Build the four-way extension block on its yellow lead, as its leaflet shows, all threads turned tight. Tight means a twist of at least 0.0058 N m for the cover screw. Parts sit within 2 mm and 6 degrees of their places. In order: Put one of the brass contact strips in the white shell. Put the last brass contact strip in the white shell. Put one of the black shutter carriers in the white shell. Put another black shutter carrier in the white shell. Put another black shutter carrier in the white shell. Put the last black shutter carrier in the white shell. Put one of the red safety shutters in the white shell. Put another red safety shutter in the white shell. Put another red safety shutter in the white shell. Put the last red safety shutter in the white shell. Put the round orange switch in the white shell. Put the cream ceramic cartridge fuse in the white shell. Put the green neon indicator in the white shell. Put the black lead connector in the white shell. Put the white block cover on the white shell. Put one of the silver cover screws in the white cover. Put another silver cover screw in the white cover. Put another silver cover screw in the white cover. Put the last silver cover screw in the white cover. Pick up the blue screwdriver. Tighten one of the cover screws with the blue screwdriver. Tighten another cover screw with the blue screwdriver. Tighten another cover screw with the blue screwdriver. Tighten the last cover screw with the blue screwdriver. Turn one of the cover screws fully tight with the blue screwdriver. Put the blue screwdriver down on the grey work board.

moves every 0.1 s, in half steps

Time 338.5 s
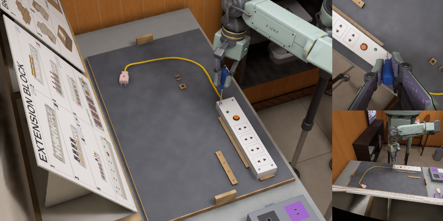C550 R534742481489598485416499554014e603683425

R505502496500510500500
R502504499500540500500
R500504500499574498500
R498506501499602498500
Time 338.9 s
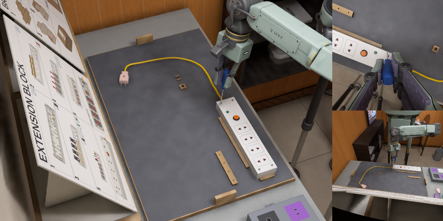C550 R534742480485598488440500580014e605688423

R496506499502618499500
R496506499503628501500
R497506499503626501500
R496506501504626501500e489596485
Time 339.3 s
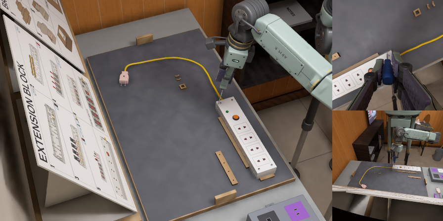C550 R534742480482598503523501597014e607706417

R496506501504626499500
R496506501502626499500
R499508503502624499500e484520501
R499508504504626499500e495474504
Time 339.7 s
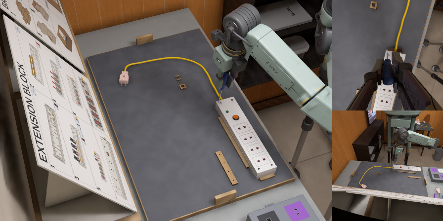C550 R533742479491598516590501544014e602717416

R499508504503624497500e494450506
R499508503501626497500e483440512
R499508504501626497500e477440514
R501508504501628496500e465440520
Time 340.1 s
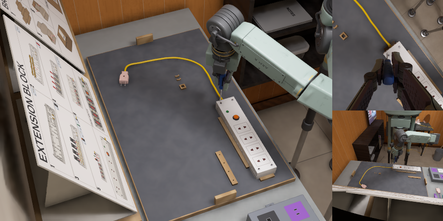C550 R533742480507598517590501457014e600705418

R501508504499626496500e461448521
R503508503499628496500e460462520
R503508503499628496500e456470521
R504508501499628496500e461472521
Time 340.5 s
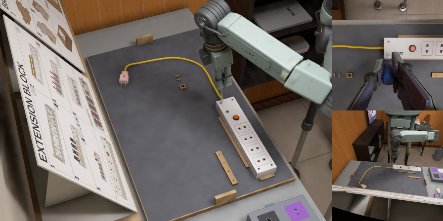C550 R532742481517598505524501403014e593697422

R504508501497626497500e463492514
R506508500497628497500e465508509
R504508499495618497500e478496509
R501508497497572497500e494488506
